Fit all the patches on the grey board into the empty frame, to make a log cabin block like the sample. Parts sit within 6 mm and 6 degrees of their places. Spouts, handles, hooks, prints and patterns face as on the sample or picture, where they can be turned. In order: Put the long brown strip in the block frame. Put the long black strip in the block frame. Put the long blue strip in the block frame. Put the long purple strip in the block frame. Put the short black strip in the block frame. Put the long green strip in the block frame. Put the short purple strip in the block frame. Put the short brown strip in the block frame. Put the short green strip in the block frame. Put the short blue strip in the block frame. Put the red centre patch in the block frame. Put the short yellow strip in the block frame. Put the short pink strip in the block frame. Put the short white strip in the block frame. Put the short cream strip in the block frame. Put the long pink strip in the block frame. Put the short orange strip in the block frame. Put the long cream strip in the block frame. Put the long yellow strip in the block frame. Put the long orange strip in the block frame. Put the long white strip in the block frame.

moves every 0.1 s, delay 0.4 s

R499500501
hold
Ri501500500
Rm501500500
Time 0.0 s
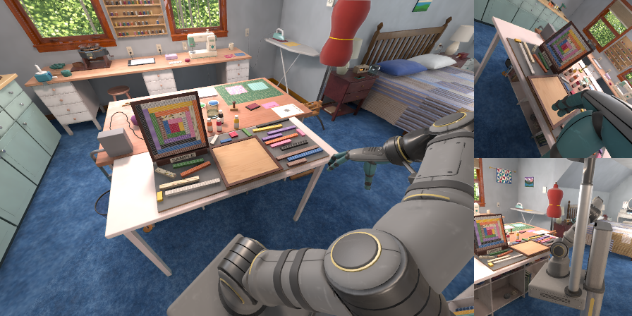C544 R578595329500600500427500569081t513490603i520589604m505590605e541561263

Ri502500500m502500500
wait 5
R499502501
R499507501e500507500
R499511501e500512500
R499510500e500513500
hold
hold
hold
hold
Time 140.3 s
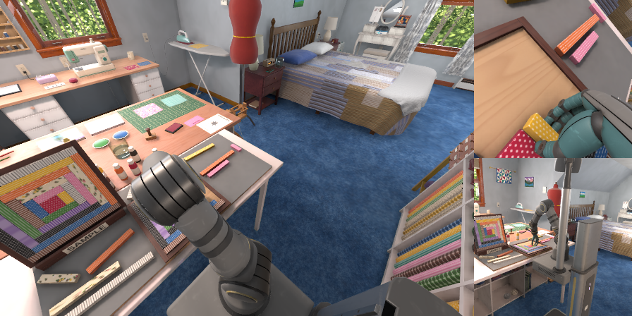C544 R450659353473592470564540566020t513523605i520555605m505556606e476559292

Ri500503500
Ri500503500
hold
R501494501
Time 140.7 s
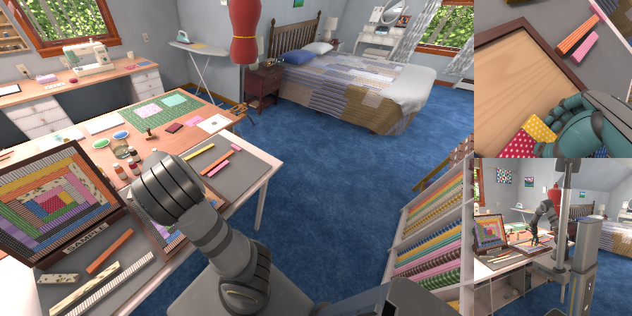C544 R450659353473592470564540566026t513520605i520558605m505559605e476559292

R501484501
R503479504t500499500
R506481510501500499500i500499501
R513487521503500497500i500499500
R519492533504500496500i500499500
R526495543505500495500
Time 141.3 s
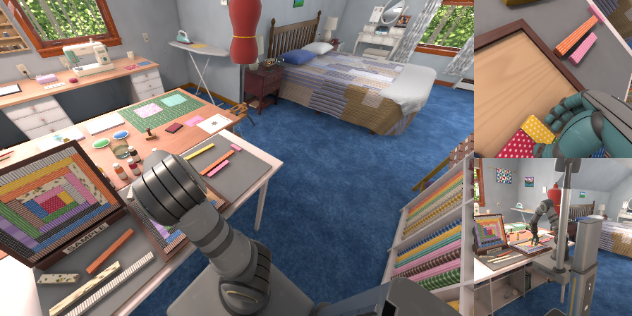C544 R450656353473592470564540566028t513520604i520560605m505560605e478557291

R531496550505500495500
R534496553506500495500
R534496555506500495500
R534497555506500495500
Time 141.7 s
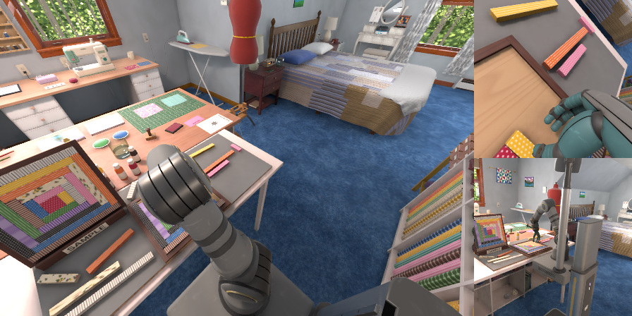C544 R455651362476593474565535567028t513519604i520559605m505560605e478558294

R534498555506500495500
R535499555506500495500
R534500555506500495500
R534501555506499495500
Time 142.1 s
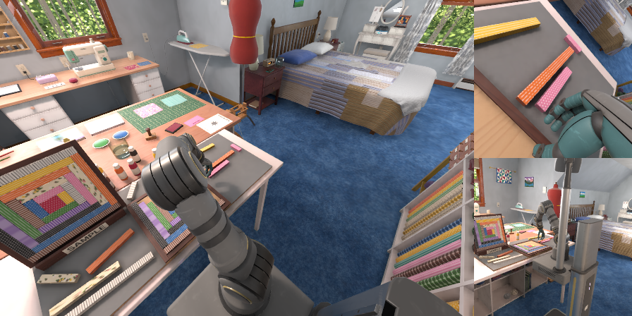C544 R467650381482596480567527569028t513519604i520560605m505560605e475563303

R534502555506499495500
R534502555506500496500
R533503554506500496500
R532504552506500495500
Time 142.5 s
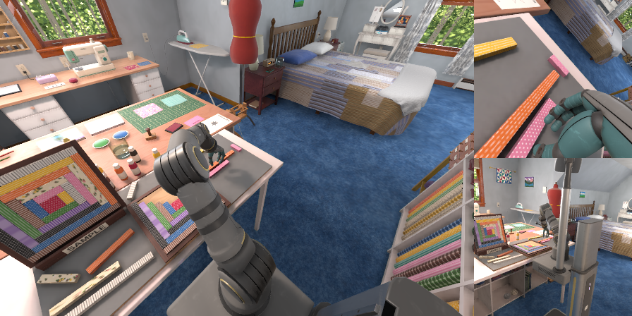C544 R480650401488598486569518571028t513519604i520560605m505560605e475571316

R530504549506499495500
R525508541506500496500
R519513531505500497500
R511514519504500498500
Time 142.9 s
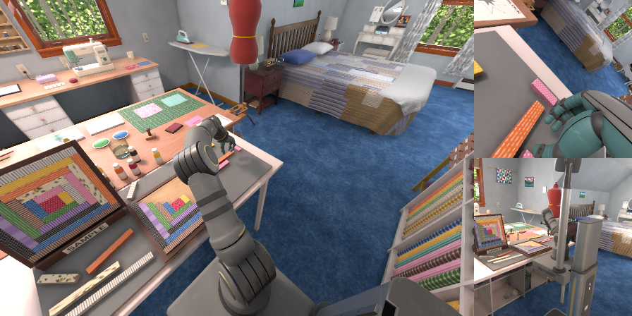C544 R492651421494600493569509572028t513519604i520560605m505560605e480583329

R505509510
hold
hold
hold
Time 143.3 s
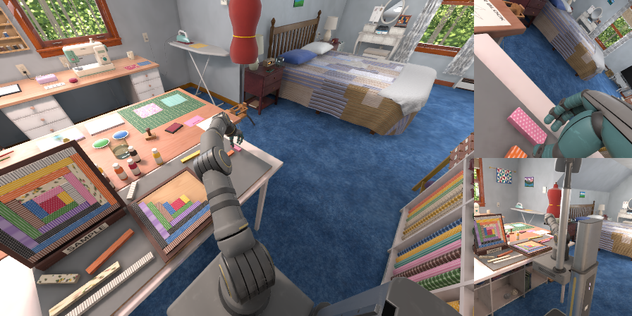C544 R501654435499600499569501572028t513519604i520560605m505560605e487596338

hold
hold
R499505500500499500500
R498510500500498500500
R498514499
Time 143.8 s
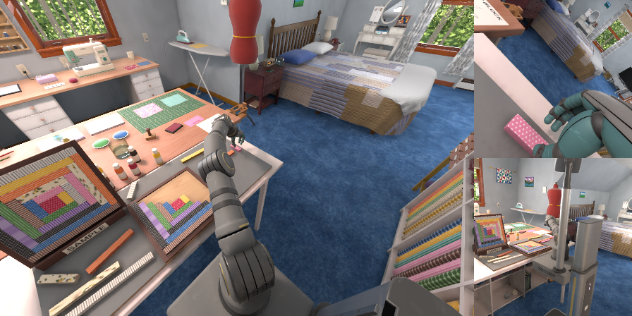C544 R502656437500600500569500572028t513519604i520560605m505560605e487597338

R499513500500498500500
R500511500
R501508500
hold
hold
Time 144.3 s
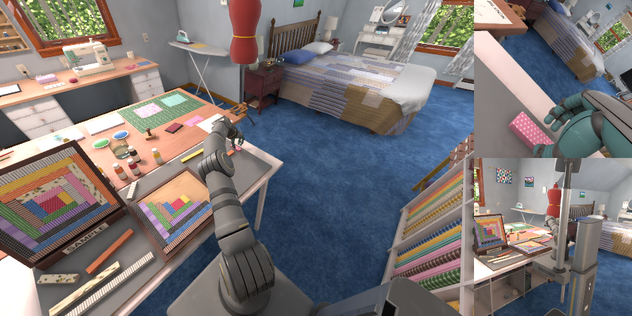C544 R502659437500600500568500574028t513519604i520560605m505560605e486598338

hold
R500500500t500503500i500498500m500497500
Rt500505500i500495500m500495500
R500501500t500505500m500495500
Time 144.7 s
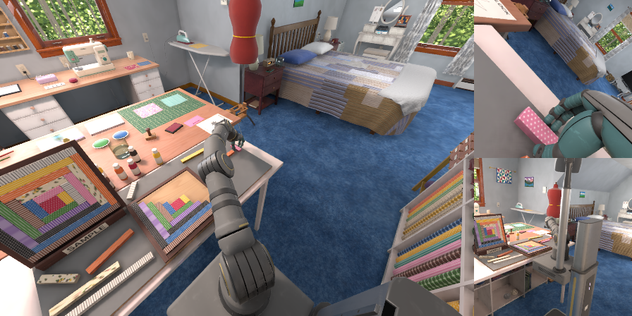C544 R502662437500600500567500574028t513519604i520560605m505560605e486598339

Rt500504500i500495500m500495500
Rt500502499i500500499m500499499
R499498500t500506498i499498499m500498498
R499489500t501510497i499497499m500496498
R499477499i499496499
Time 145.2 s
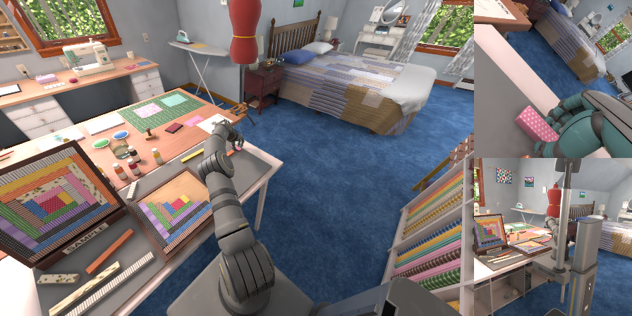C544 R502662437500600500567500574020t513523605i520555605m505555606e486599339

R496471495499496500500i500495499m500495499
R492472489498491501500
R484481481497485502500
R477489473496481503500m500495498
R471495466495479503500
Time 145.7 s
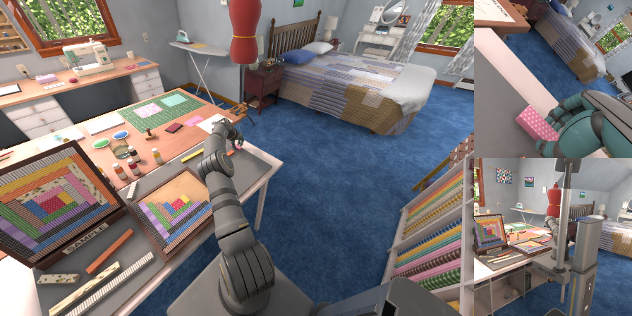C544 R502658437500600500567500574018t513525604i520556605m505555605e486595338

R468496462494478503500
R466496460494478502500
R466497460494478502500
R466497460494478502500
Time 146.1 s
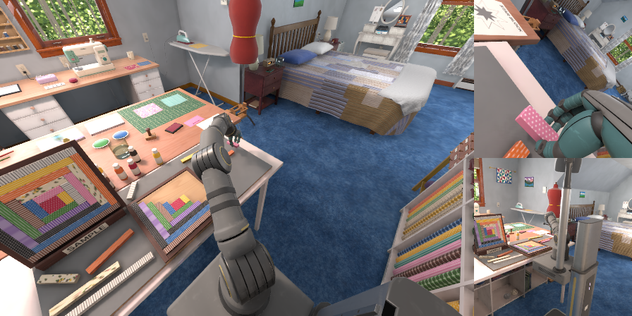C544 R495651429498600496551504586018t513524604i520555605m505555605e484581330

R466498461494478501500
R466498461493478501500
R466499460493478500500
R466499460493478500500
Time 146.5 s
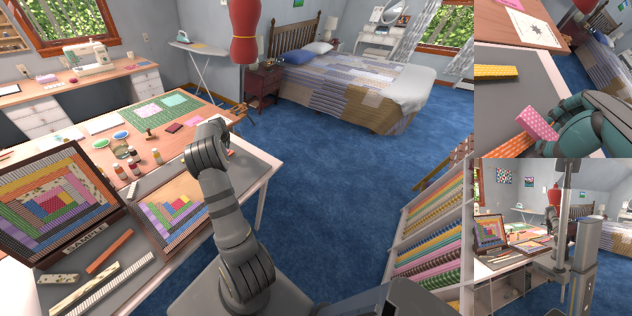C544 R483650415497599489526512596018t513524604i520555605m505555605e485569321

R466500460494478500500
R465501461494478500500
R465502461494478499500
R465502460494478498500
